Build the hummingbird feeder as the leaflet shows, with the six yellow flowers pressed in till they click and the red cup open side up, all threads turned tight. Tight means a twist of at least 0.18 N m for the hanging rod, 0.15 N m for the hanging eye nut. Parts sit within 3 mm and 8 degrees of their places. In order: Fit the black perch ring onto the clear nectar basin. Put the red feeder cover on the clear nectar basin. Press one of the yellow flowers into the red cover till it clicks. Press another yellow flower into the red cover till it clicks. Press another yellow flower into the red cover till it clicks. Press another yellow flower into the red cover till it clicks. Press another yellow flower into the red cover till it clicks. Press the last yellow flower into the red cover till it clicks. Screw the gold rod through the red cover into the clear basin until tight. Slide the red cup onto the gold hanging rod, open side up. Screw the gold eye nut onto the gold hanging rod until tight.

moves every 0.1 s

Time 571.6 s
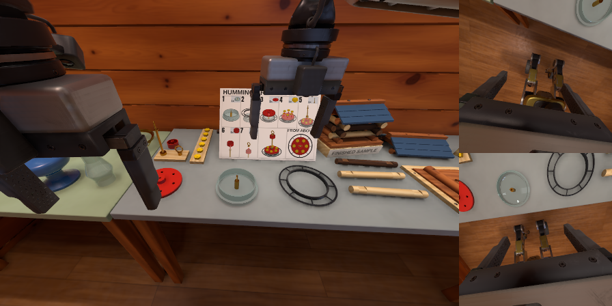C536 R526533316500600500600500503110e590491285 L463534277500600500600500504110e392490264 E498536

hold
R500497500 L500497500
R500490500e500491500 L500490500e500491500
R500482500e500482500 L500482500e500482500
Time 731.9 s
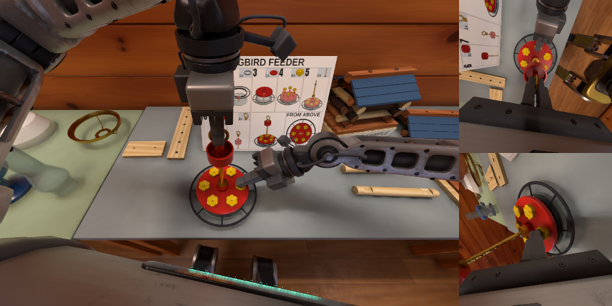C552 R505591300424565499565576502000e611536273 L494548299500600500501500400005e427512315 E510552

hold
hold
L501500501500500500540
hold
hold
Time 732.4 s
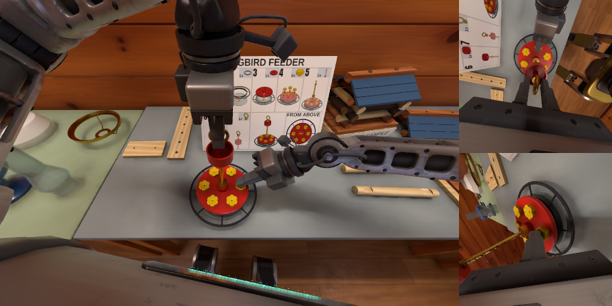C552 R505591300424565499565576502000e611536273 L495548300500600500500500400037e427512315 E510552

L500501500
hold
hold
L500500501499488500500
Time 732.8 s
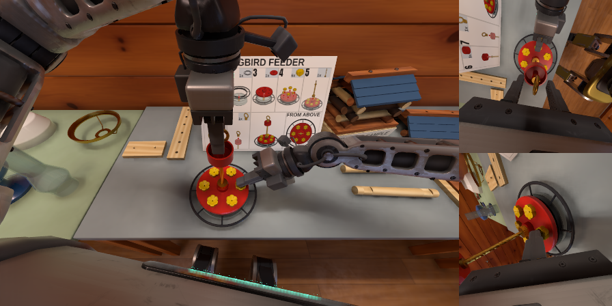C552 R505591300424565499565576502000e611536273 L495548300500600500500500400045e427512315 E510552

L500500501499466500500
L500500500500450500500e497486496
L500500500500445501500
L500500500500445500500
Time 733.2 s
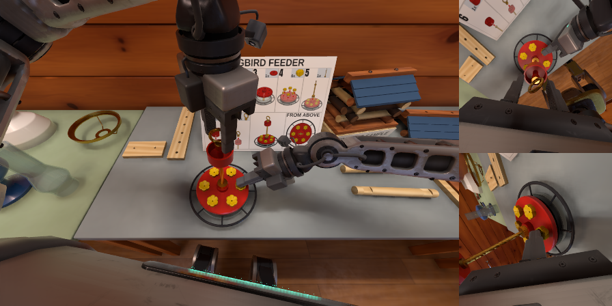C552 R505591300424565499565576502000e611536273 L495548299500600500558500419045e426508314 E510552

L500501501500445500500
L500500501500445500500e497486495
L501500501500445500500
L501500500500445500500
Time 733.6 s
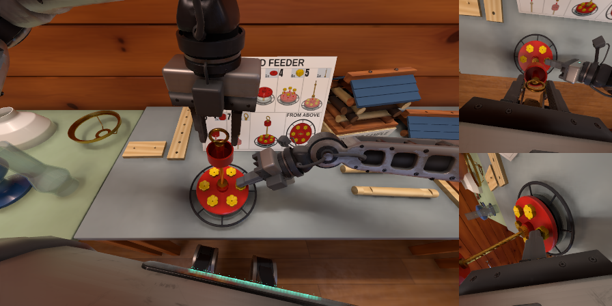C552 R505591300424565499565576502000e611537273 L495548300500600500600500497045e424502312 E510552

L500501501499445500500
L500500501499445500500e497486494
L500500500500445500500
L500500500500444500500
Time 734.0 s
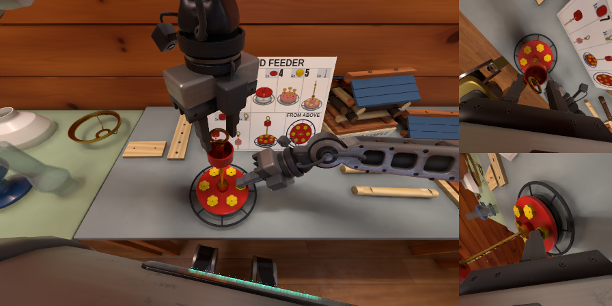C552 R505591300424565499565576502000e611537273 L495548299500600500571500570045e423497310 E510552

L500500501500444500500e498486493
L500500501500445500500
L500500501500445500500
L500501500500445500500e500485492
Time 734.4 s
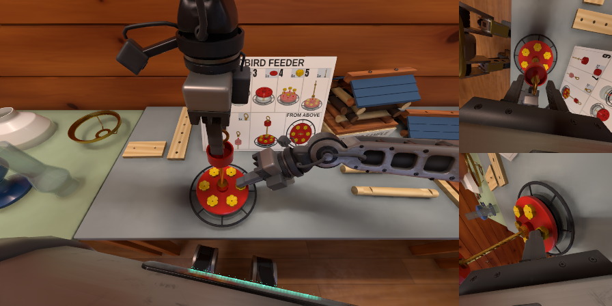C552 R505591300424565499565576502000e611537273 L495548300500600500497500600045e423492307 E510552

L500500501500445500500
L500500500500445500500
L500500501500445500500e502484490
L500500501499445501500
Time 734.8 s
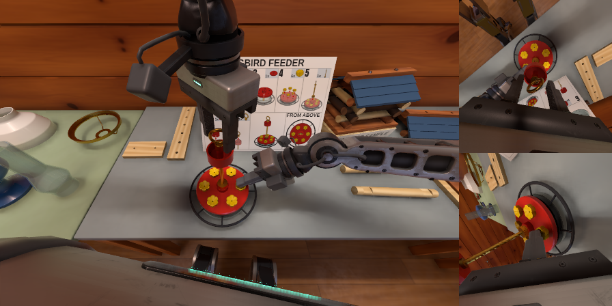C552 R505591300424565499565576502000e611537273 L495548300500600500426500567045e423485304 E510552

L501500501499445500500
L501501500500445500500e503483488
L500500500500445501500
L500500500500445501500
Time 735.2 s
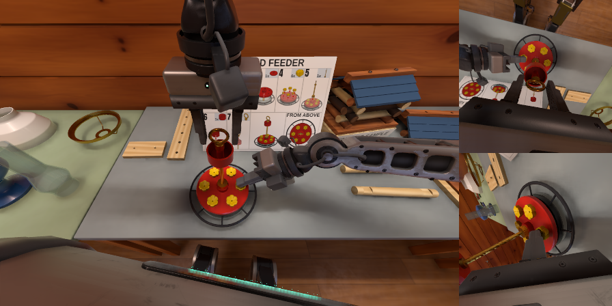C552 R505591300424565499565576502000e611537273 L495548299500600499400500492045e424478299 E510552

L500500501500445500500
L500500501500445500500e505482483
L500500501500445500500
L500500501500457500500
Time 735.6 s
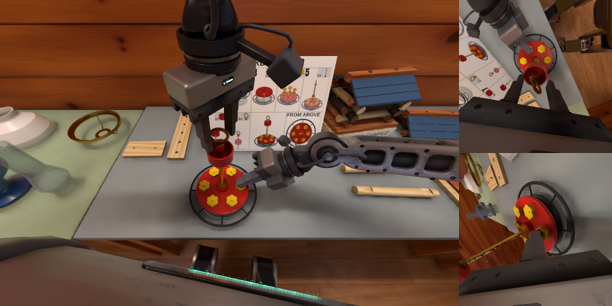C552 R505591300424565499565576502000e611536273 L495548300500600500430500429045e427470292 E510552

L500500501500479500500
hold
hold
L500501500500500500460
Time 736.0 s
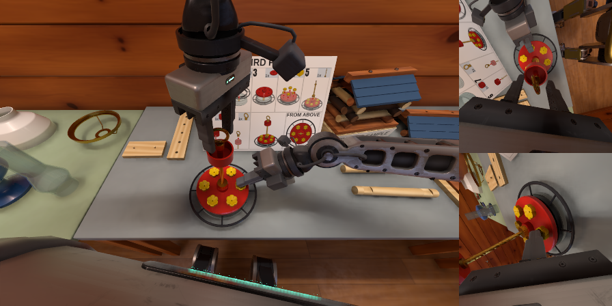C552 R505591300424565499565576502000e611536273 L495548300500600500445500417045e427469290 E510552

L500501500500500500460
L500500501500500500465
hold
L501500501500504500500
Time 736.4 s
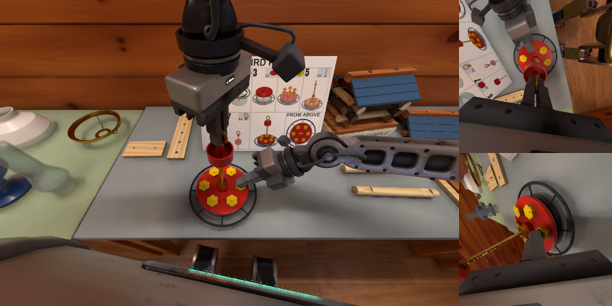C552 R505591300424565499565576502000e611536273 L495548300500600500444500417005e427469290 E510552

L501500501500523500500
L500500501500543500500
L500500501500553500500
L500500501500555500500
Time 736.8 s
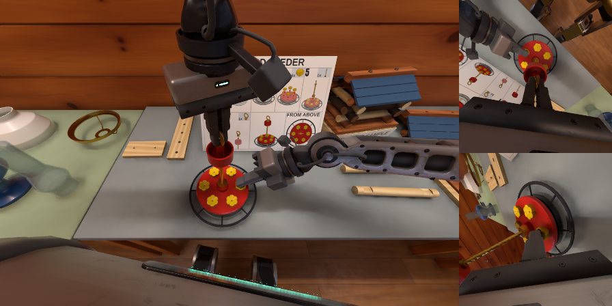C552 R505591300424565499565576502000e611536273 L495548300500600500406500465005e425474295 E510552

L500500501500555500500e496515513
L500500500500555500500
L500500500500555500500
L500500500500555500500
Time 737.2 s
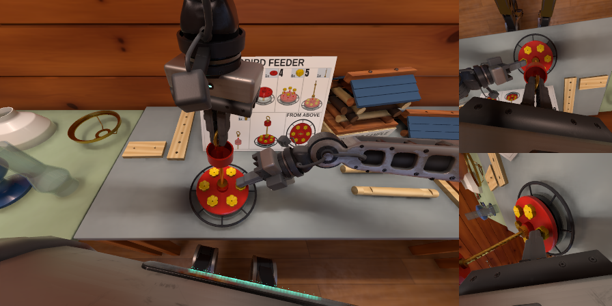C552 R505591300424565499565576502000e611536273 L495548299500600500410500544005e424481301 E510552

L500500501500555500500e497515510
L500500501499555500500
L500500501500555500500
L499500501500556500500e498514508
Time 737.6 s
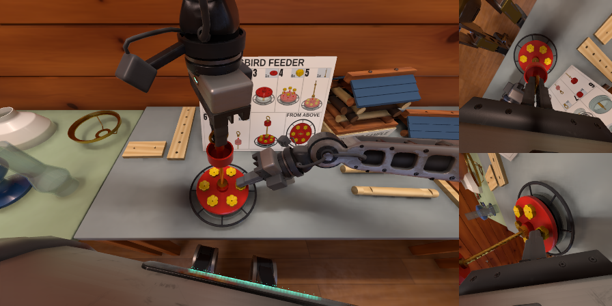C552 R505591300424565499565576502000e611537273 L495548299500600500470500595005e423488306 E510552

L499500501499556500500
L499500501499555500500
L499500501500555500500
L499500501500555500500e500512506
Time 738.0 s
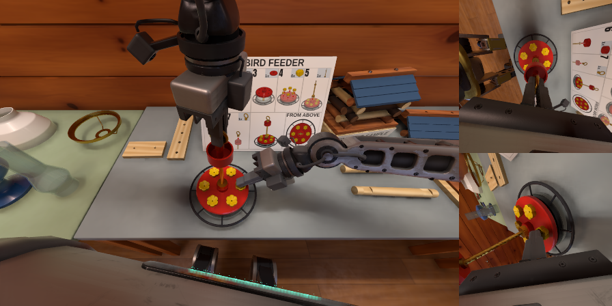C552 R505591300424565499565576502000e611537273 L495548299500600500549500587005e423494309 E510552

L499500501500555500500
L499500501500555500500
L500500502499555500500e501513505
L500500502499555500500
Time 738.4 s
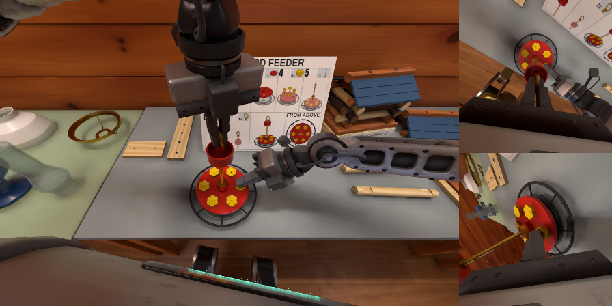C552 R505591300424565499565576502000e611537273 L495548299500600500594500534005e424500311 E510552

L500500502500556500500
L500500502500556500500e502512505
L500500502499555500500
L500500502499555500500
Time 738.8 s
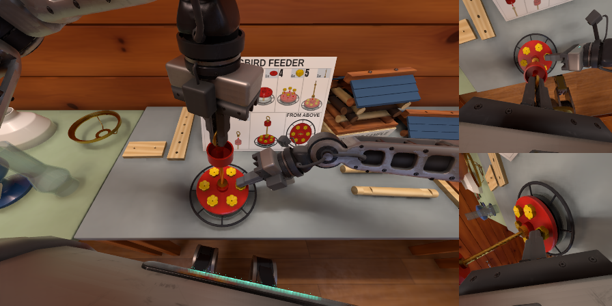C552 R505591300424565500565576502000e611537273 L495548299500600500584500446005e425505314 E510552

L500500501500555500500e503510503
L500500501500555500500
L501500502499555500500
L501500501499552500500
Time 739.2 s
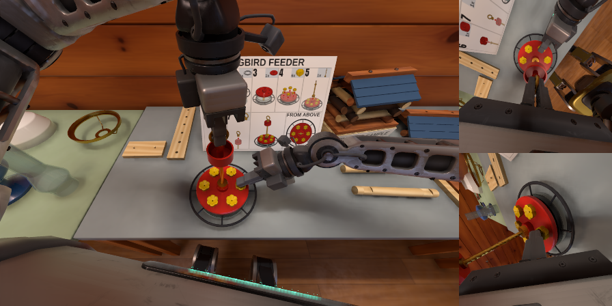C552 R505591300424565500565576502000e611536273 L495548300500600500519500402005e426510315 E510552

L501500501500533500500
L501500501500513500500
hold
hold
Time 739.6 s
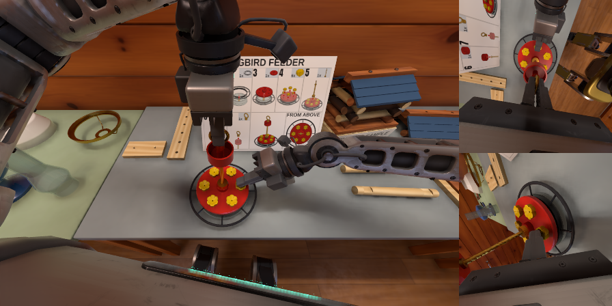C552 R505591300424565500565576502000e611536273 L495548299500600500499500400005e427513316 E510552

L501500501500499500540
hold
hold
L500501500
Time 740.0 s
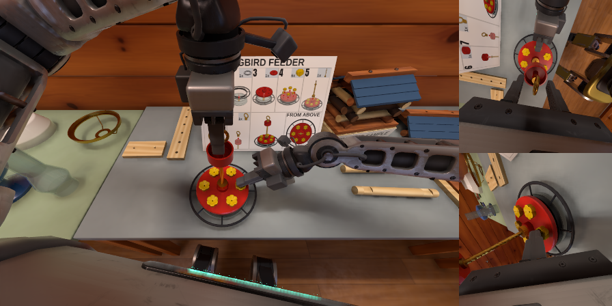C552 R505591300424565499565576502000e611536273 L495548300500600500500500400045e427513316 E510552

L500501500500496500500
L500501500500478500500e497492498
L500500501500459500500
L500500501500449500500
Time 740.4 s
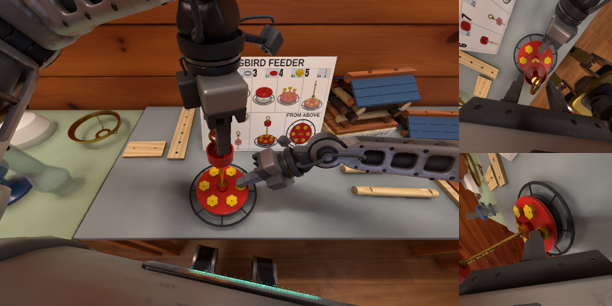C552 R505591300424565499565576502000e611537273 L495548300500600500539500408045e426510315 E510552

L500500501499447500500
L500500500499447500500e496488496
L500500500500447500500
L500500501500447500500
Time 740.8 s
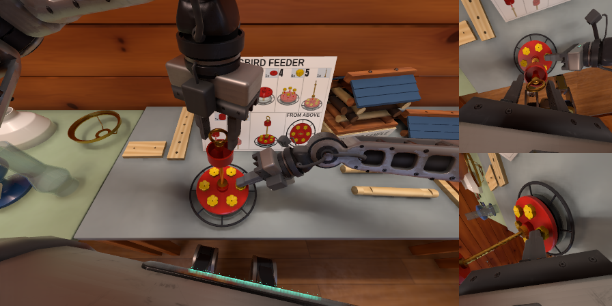C552 R505591300424565499565576502000e611537273 L495548300500600500593500462045e425505314 E510552

L500500501500446500500e497487495
L500500501500446500500
L501500500500447500500
L500500500499447500500e498486494
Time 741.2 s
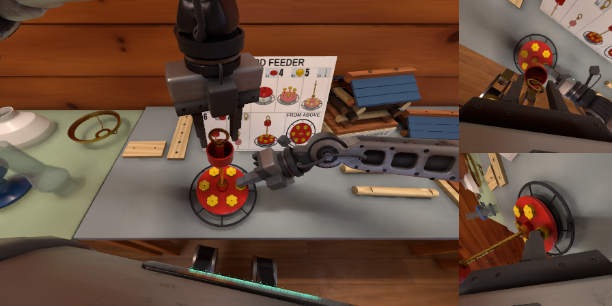C552 R505591300424565499565576502000e611536273 L495548299500600500592500539045e424500312 E510552

L500500500499447500500
L500500501500447500500
L500500501500447500500
L500500501500447500500e499486493
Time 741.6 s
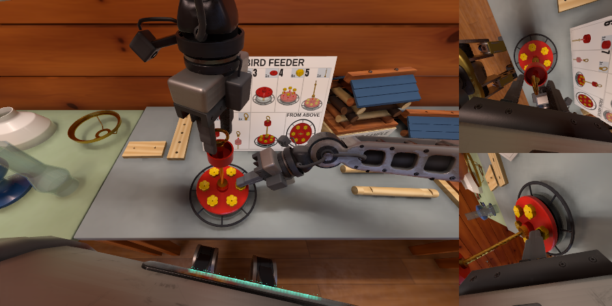C552 R505591300424565499565576502000e611537273 L495548300500600500538500593045e423495309 E510552

L500500501500450500500
L500500500500468500500
hold
hold
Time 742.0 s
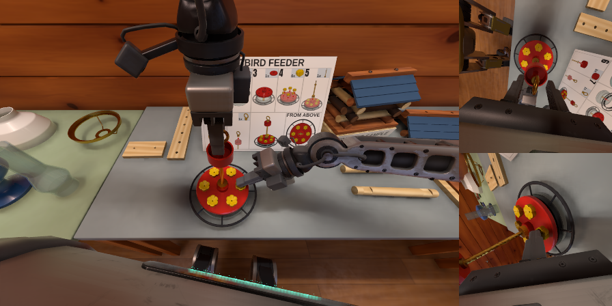C552 R505591300424565499565576502000e611537273 L495548299500600500500500600045e423491307 E510552

hold
L500500501500500500460
L500500501500500500460
L501500501500500500465
hold
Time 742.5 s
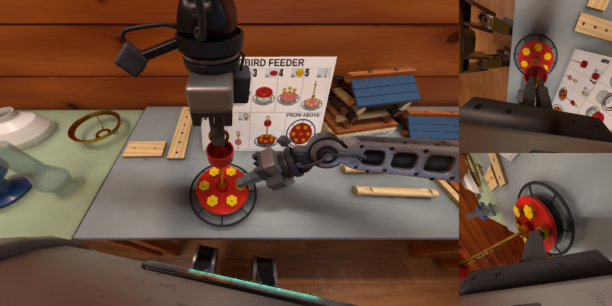C552 R505591300424565499565576502000e611537273 L495548299500600500500500600005e423491307 E510552

hold
hold
L500501501500512500500
L500501501500532500500
L501501501500546500500e502510505
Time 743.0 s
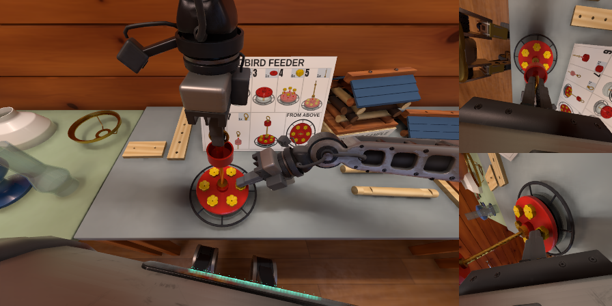C552 R505591300424565499565576502000e611537273 L495548299500600500522500598005e423493308 E510552

L501501501500551500500
L501501501500552500500
L500501501500552500500
L500501501500552500500e502511505
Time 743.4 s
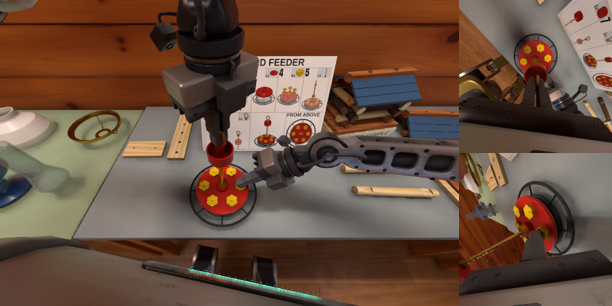C552 R505591300424565499565576502000e611536273 L495548300500600500583500556005e423499311 E510552

L500501501500552500500
L500501501500552500500
L500501500500552500500
L500501500500552500500e502510504
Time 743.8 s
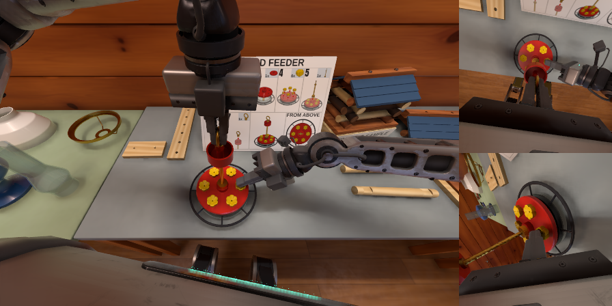C552 R505591300424565499565576502000e611537273 L495548300500600500599500483005e425504313 E510552

L500501501500553500500
L500501501500553500500
L500501501500552500500
L500501501500552499500e502509502
